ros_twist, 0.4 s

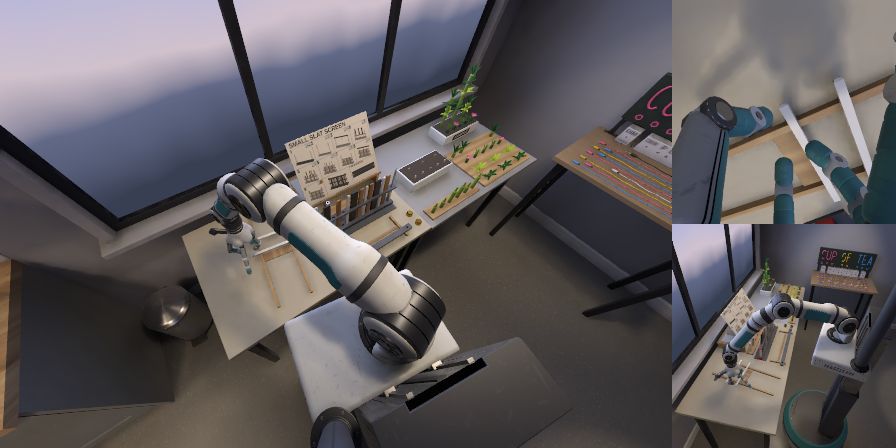R 605 294 94, -1 -1 -100, 18 -98 1, 41, tips 0 -29 147, 112 -37 129, 17 23 146, -17 23 147, -113 -37 129. Base. Camera 8 161 1015, 50 -23 -83, -41 -91 0

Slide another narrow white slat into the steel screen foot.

twist: {linear: {x: 0.003, y: 0.040, z: -0.101}, angular: {x: 0.01, y: 0.00, z: -0.33}}
gripper: {position: 0.042}
thumb: {thumb_x: 0.000, thumb_y: 0.000, thumb_z: 0.000}
index: {index_x: 0.000, index_y: 0.000, index_z: 0.000}
middle: {middle_x: 0.000, middle_y: 0.000, middle_z: 0.000}
ring: {ring_x: 0.000, ring_y: 0.000, ring_z: 0.000}
little: {little_x: 0.000, little_y: 0.000, little_z: 0.000}
cmd_vel: {linear: {x: 0.000, y: 0.000}, angular: {z: 0.000}}
